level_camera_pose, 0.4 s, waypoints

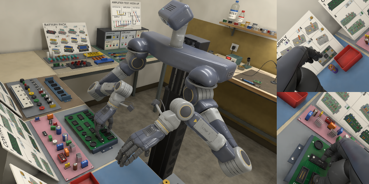R -75 687 797, 4 100 3, -78 5 -63, 23, tips 15 21 124, 15 73 125, 7 43 74, -10 41 65, -21 39 59. L 61 550 531, -17 98 -9, 86 20 48, 96, tips 15 12 123, 21 -106 124, 4 -106 125, -13 -107 122, -28 -104 102. Base. Camera 741, 7 48 87, 99 -14 0
R481672449504600503422505437023t500500500i500500500m500500500r500500500l500500500 L515637383483598491586520548096t500500500i500500500m500500500r500500500l500500500 B500500500

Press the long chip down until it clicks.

R483676451504600504423506437023r500499501l501500501
